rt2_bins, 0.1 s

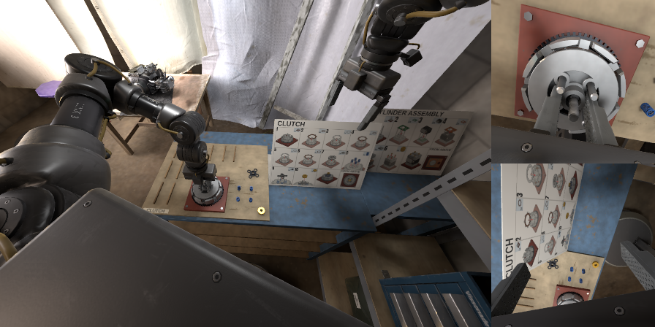R 591 -66 402, 0 0 -100, -71 -70 0, 110. L 368 323 86, 0 0 -100, 34 -94 0, 26. Base. Head 24 52. Camera 119 31 673, 56 25 -79, 41 -91 0

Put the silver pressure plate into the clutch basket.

0 128 128 128 128 128 128 0 128 128 127 128 128 128 255 128 128 128 128 128
